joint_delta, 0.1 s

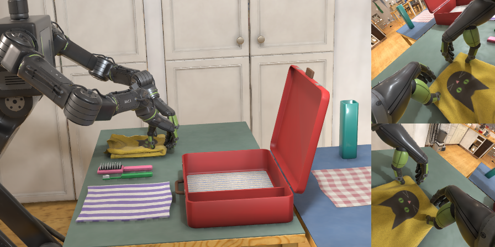R joints 57 37 -83 101 45 -49 51, 468 -47 37, -14 19 -97, 91 42 -4, 36, tips 15 21 124, 21 72 126, 4 72 125, -13 73 122, -28 75 109. L joints 46 37 -66 101 45 -55 39, 475 66 38, -13 -19 -97, -91 42 4, 36, tips 15 -21 124, 21 -72 126, 4 -72 125, -12 -73 121, -28 -75 109. Torso joints 420. Base. Camera 514 -2010 672, 2 96 -28, 100 -4 -5

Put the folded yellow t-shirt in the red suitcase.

R492496498491492509499501t500500500i500501499m500500500r500500500l500500500 L493497498490495510496499t500500500i500501500m500500500r500500500l500500500 B500500500
